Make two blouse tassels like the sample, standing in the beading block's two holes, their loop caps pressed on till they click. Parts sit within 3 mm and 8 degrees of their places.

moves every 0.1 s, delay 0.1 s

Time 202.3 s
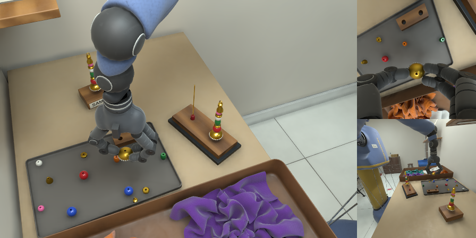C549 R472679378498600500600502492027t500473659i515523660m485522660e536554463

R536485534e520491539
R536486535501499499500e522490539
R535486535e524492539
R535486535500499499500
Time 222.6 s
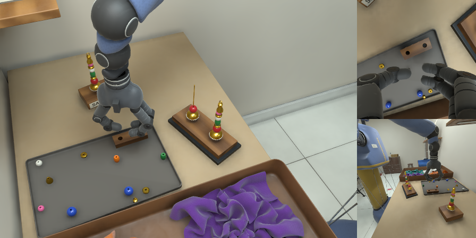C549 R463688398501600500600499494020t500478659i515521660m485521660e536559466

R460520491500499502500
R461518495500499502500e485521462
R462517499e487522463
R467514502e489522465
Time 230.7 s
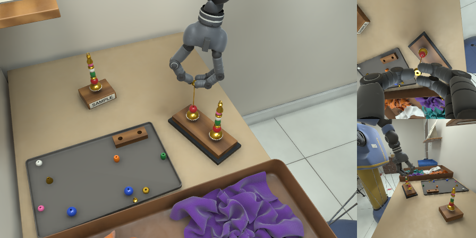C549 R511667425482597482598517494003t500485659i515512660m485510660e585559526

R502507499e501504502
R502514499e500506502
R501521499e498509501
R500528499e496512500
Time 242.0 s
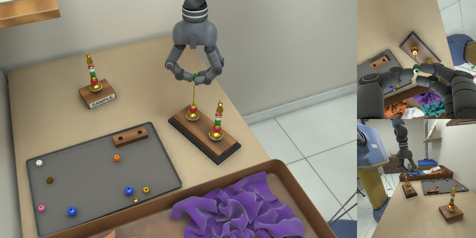C549 R511662422504599487599494488006t500483659i515515660m485509659e574552515

R502506501
R502505500
R501504499500500501500
R500503499e501500501
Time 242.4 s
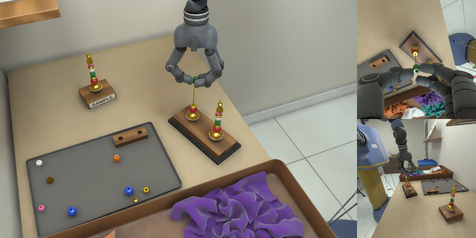C549 R512665422503599485599496488006t500483659i515515660m485509659e575554517

R501502499
R501502499
R502505499
R501507499
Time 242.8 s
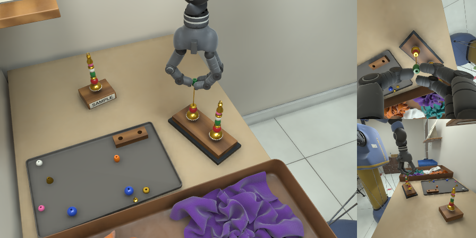C549 R511667422502599485599496488006t500483659i515515660m485509659e575554517

R501513499
R501519499
R501525499
R501528499
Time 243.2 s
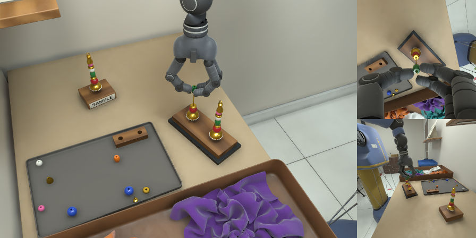C549 R511674422502599485599496488006t500483659i515515660m485509659e574557517

R501527500e495512498
R501521500e497508499
R502510499
R502502499i500498500
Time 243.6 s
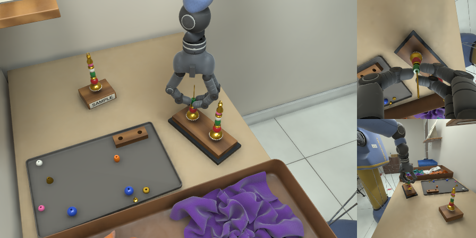C549 R511686422502599485599496488006t500483659i515515660m485509659e571561515

hold
hold
Rt500501499i500499499
Rt500500499
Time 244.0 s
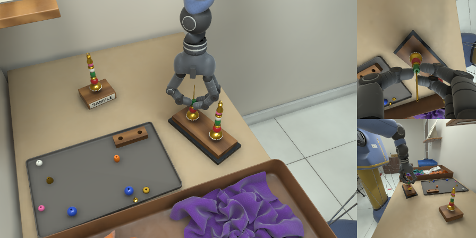C549 R512686422502599485599496488006t500483659i515515661m485509659e571562516

Rt500498500i500501499m500502500
Rt500497500i500503500m500503500
Rt500496500i500504500m500505500
Rt500496500i500504500
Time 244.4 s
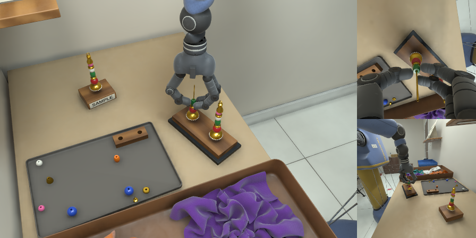C549 R512686422502599485599496488010t500481658i515517660m485511659e571562516

Rt500498500i500502500m500507500
Rm500506501
Rt500501500
hold
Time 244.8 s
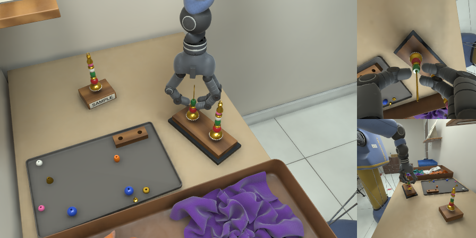C549 R512686422502599485599496488018t500479658i515520660m485518660e571562516

R501493499
R501484499
R501473499
R501463499
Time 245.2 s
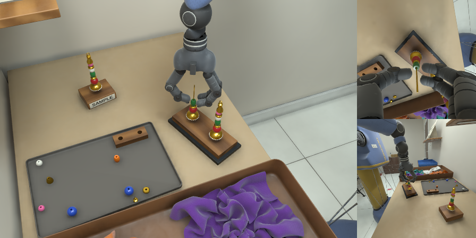C549 R511681422502599485599496488018t500479658i515520660m485519660e572561516

R500458498500498500500e506483501
R498458497501496499500e500478494
R490469492503491499500e487481483
R479488486505486499500
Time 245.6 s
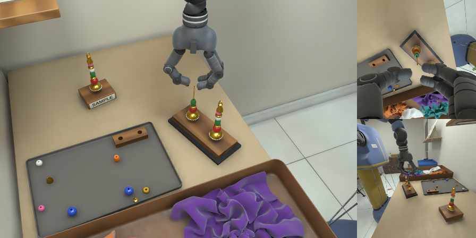C549 R510664422503599486600496492018t500479658i515520660m485519660e574553516

R470503482506484498500
R468510482506483499500
R470513482505483500500
R471513483505483501500e468495457
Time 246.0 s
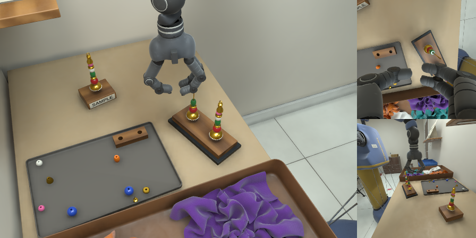C549 R497666415507600495598494517018t500479658i515520660m485519660e560548500

R471513483506483501500
R471512482506483502500
R471513481505483502500
R470514482505483502500
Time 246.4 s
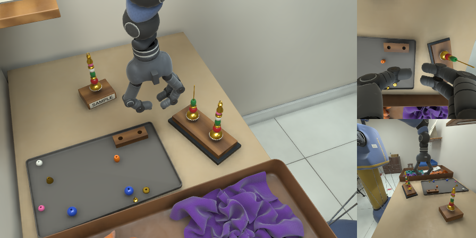C549 R484673407507600505590491542018t500479658i515520660m485519660e547546480

R470514483505483503500
R471513482505483503500
R472513483505483504500e481504457
R471513483505483504500
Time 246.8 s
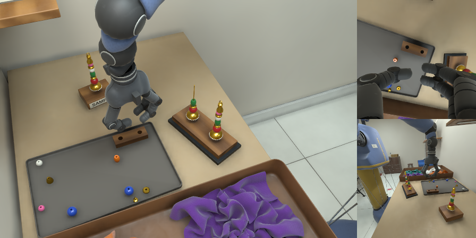C549 R470680400503599513576489564018t500479658i515520660m485519660e537547462

R471512482505483504500
R471513483505483505500
R471514483504483505500e489516472
R471514483503483505500e489525479
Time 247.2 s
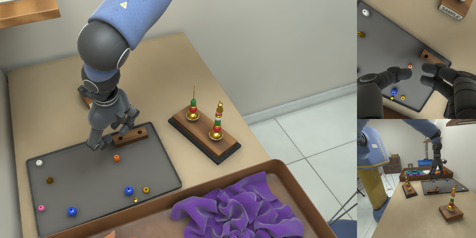C549 R456686392493598520558487581018t500479658i515520660m485519660e531549444

R470513484503483505500e491523481
R470513486504483506500e492524483
R469511487503482506500e493523486
R468510490503483506500e495522490
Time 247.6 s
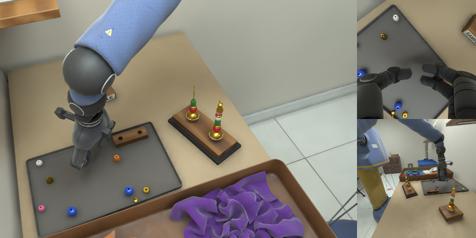C549 R442693385482596522535486592018t500479658i515520660m485519660e527558435

R467509493503483506500e496525495
R466508496502483506500e497531503
R464506501501486505500e497530501
R460505504500492504500e496527489
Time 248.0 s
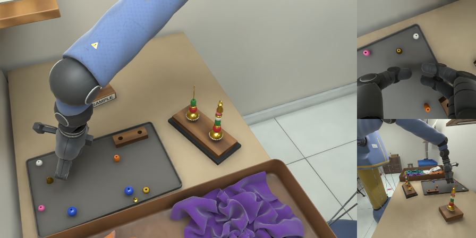C549 R424698383470594518509484598018t500479658i515520660m485519660e525571431

R458502506500497503500e495531480
R459501508500499502500e495532476
R465501509
R473500508
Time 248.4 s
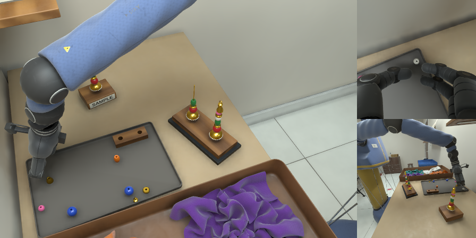C549 R407699385468593517506484599018t500479658i515520660m485519660e523579424

R483499505
hold
hold
hold
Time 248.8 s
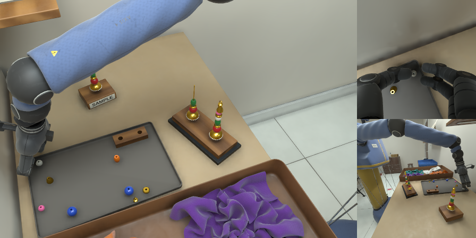C549 R401700387468593517507484599018t500479658i515520660m485519660e523583417

R501498500
R501502500
R501510499
R501515499
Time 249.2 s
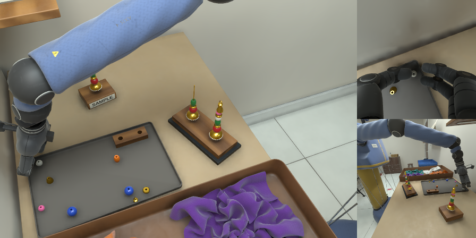C549 R401702387467593517507484599018t500479658i515520660m485519660e523585416

R502516499
R502512499
R502505499
hold
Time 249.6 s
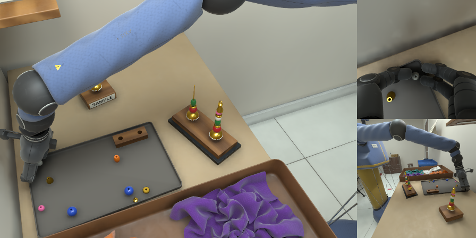C549 R401708386467593517507484599017t500480658i515520660m485519660e523589415

hold
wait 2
Rt500504500i500496500m500496500
Rt500505500i500495500m500495500
Ri500495500
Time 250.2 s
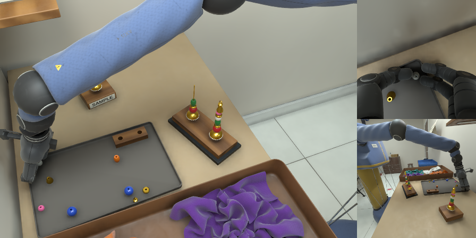C549 R401708386467593517507484599014t500481658i515518660m485517660e523589415

Rt500504500i500495500m500495500
Rt500498500i500495500m500500499
Ri500495500
Ri500495499m500500499
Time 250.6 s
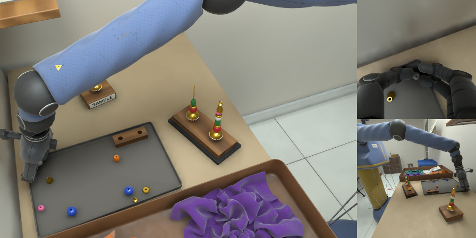C549 R401708386467593517507484599008t500483659i515512660m485515660e523589415

Rt500501499i500500499
Rt500503499i500500499m500499500
Rt500504500i500497500m500497500
Rt500505501m500495501
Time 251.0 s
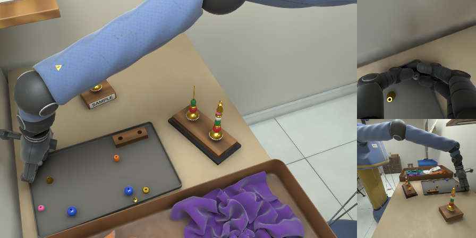C549 R401708386467593517507484599007t500483658i515510659m485515660e523589415

Rt500501499i500500501m500499499
R502497500i500502499
R502489500m500499498
R504481502t500503499i500499500m500497499
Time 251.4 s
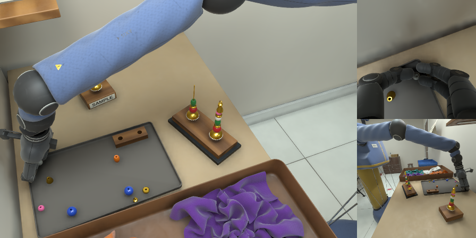C549 R401707387467593517507484599006t500484658i515509659m485515660e523589415

R513481512i500498500
R523487524
R529491532
R532495532
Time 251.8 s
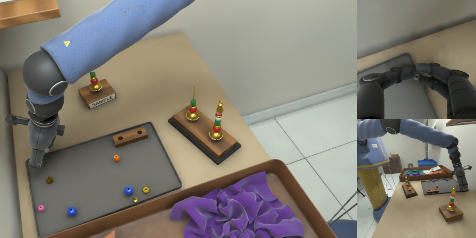C549 R409700396466593517507484598005t500484659i515508659m485516661e525579434

R534494530
R538492528
R541488525500499499500
R544486521
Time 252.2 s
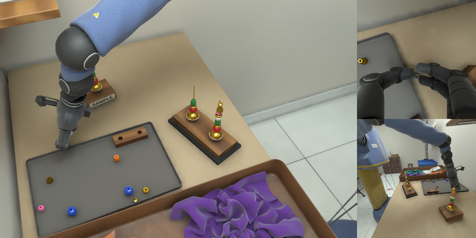C549 R425697408466593517506484599005t500484659i515508659m485516661e531572457

R547483516500499499500e517484538
R549481512500499499500
R550479509500499499500
R551478508500499499500
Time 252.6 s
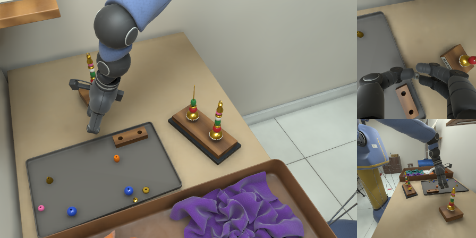C549 R443690414465592516505484599005t500484659i515508659m485516661e538565472

R551479507500499498500
R551479507500499498500e520487528
R551479506e520486526
R551478506501499499500
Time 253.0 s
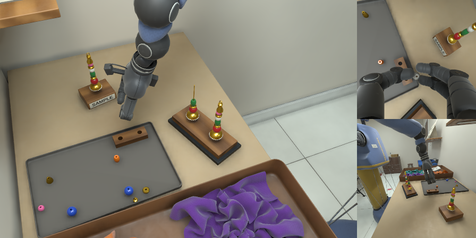C549 R468680418465592515503485599005t500484659i515508659m485516661e550557490

R550478507501498499500
R551479507
R551479507500499498500e523491524
R551479507e522490521
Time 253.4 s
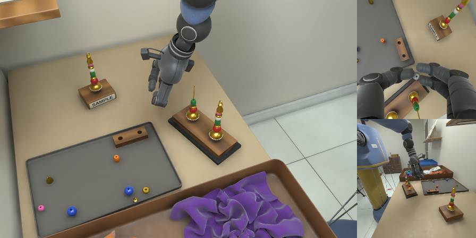C549 R490671422465592514500485599005t500484659i515508659m485516661e560552502

R549479506e522491521
R546480505501499499500e521492519
R537484504e517488513
R526489503e512483506
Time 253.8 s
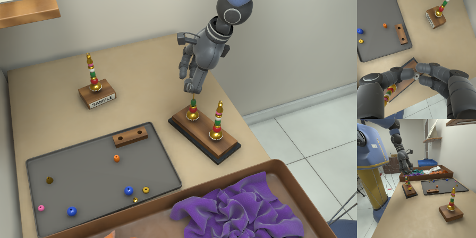C549 R510663425464592514498484599005t500484659i515508659m485516661e569547509

R514494501e507487503
hold
R501499499500500499500
hold
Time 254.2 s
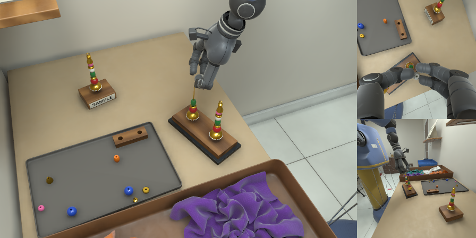C549 R513661426465593514498484599005t500484659i515508659m485516661e570543509

R500498499
R496500497
R492504495
R492505496
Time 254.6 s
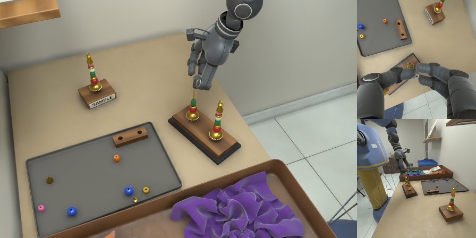C549 R511663425466593514498484599005t500484659i515508659m485516661e569544508

R495504498501500501500
R499503499
R501502499
R501502499
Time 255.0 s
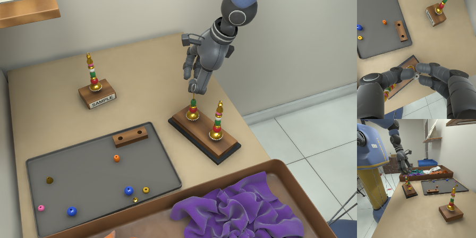C549 R509665425465592515498483599005t500484659i515508659m485516661e567544507

R501504499
R501505499
R501506499
R501514499
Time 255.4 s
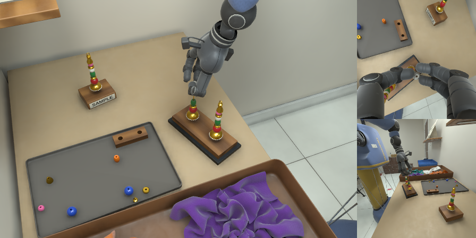C549 R509668425465592515498483599005t500484659i515508659m485516661e566546506

R501523499e495513500
R501527499e495515501
R501524499e496515502
R502514499
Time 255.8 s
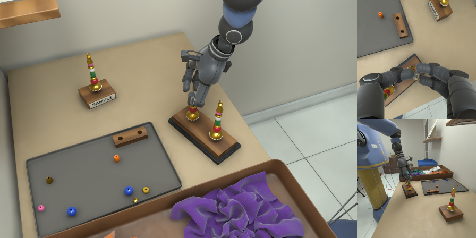C549 R509678425465593515498483599005t500484659i515508659m485516661e564550505

R502503499
hold
hold
Rt500502499m500497499
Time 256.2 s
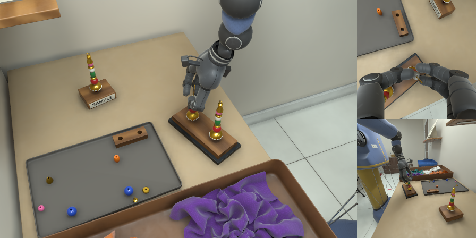C549 R509680425465592515498483599005t500484659i515508659m485516661e563552505

Rt500501500m500499500
Rt500499500i500501500m500501500
Rt500498500i500503500m500503500
Rt500496500i500504500m500504500
Ri500508500
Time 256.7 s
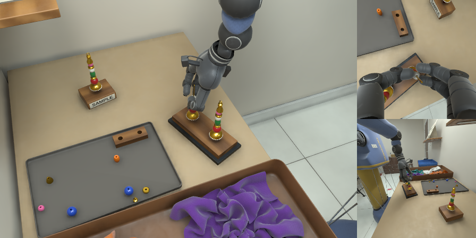C549 R509680425465592515498484599006t500483659i515508659m485516661e563552505

Rt500498500i500507501m500500499
Ri500506501
R501497499
R501488499m500499500
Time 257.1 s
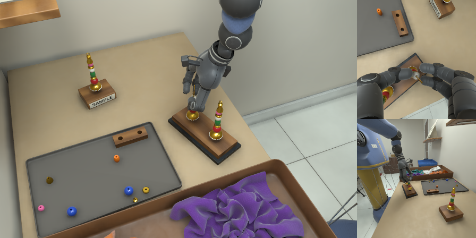C549 R509680425465592515498484599014t500480659i515516660m485519660e563552505

R501477499
R502466499
R501461497499502500500e510482502
R497469491498509499500
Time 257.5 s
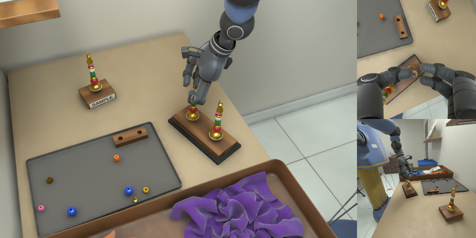C549 R509671425465592515498484599015t500480659i515517660m485518660e566548506

R492481483498515499500
R488496478498518499500
R487508476497518499500
R488512476497518499500
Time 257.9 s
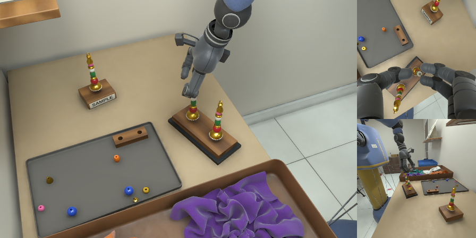C549 R505664417470594518521488597015t500480659i515517660m485518660e557542494

R489512477497518500500e476502469
R489511476497517500500e479492465
R489511476497517500500e481492465
R488511476497518501500e482502471
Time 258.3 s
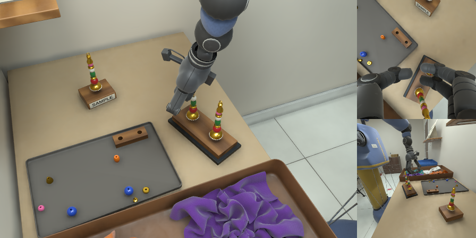C549 R499670407476595522547492588015t500480659i515517660m485518660e547539477

R488512477497518501500e482511475
R488512477497517501500e483513477
R488512477497517502500e484514477
R489512476497518502500e485515477
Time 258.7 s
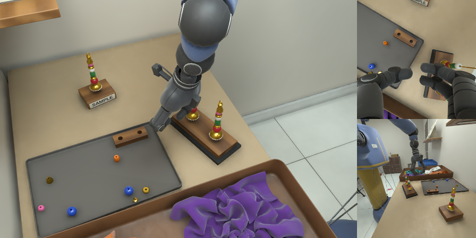C549 R495675398481595523567495574015t500480659i515517660m485518660e541542468

R489512476497517502500e486516478
R488511476497517502500e487516478
R489512477497518502500e488516479
R489512477497518503500e488516476
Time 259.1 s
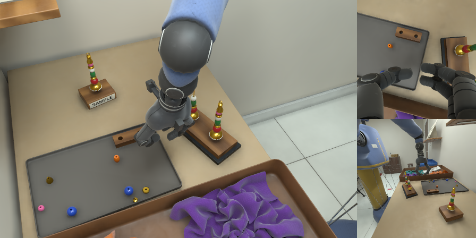C549 R489681388485596524585500553015t500480659i515517660m485518660e535548457

R488512477498517503500e489508471
R488512477498517503500e491501469
R489512477498517503500e491508472
R490515479498518503500e491518478
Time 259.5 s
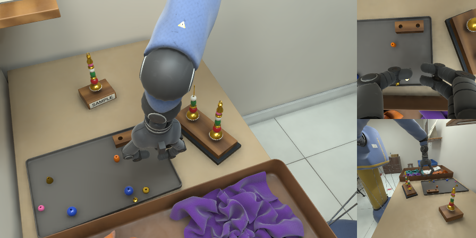C549 R483688378488596524596505528015t500480659i515517660m485518660e530551443

R492520484498517503500
R495521489498514503500
R498519494499511503500
R501510498
